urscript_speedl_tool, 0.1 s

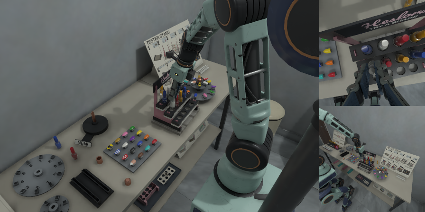R 60 619 797, -19 97 13, 55 -1 83, 13. Base. Camera 796, 0 65 76, 100 0 0

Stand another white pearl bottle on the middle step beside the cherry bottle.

speedl(in_tool([-0.004, -0.011, 0.037, -0.06, -0.01, -0.01]), a=5)
rq_move(240)
set_base([0.000, 0.000, 0.00])
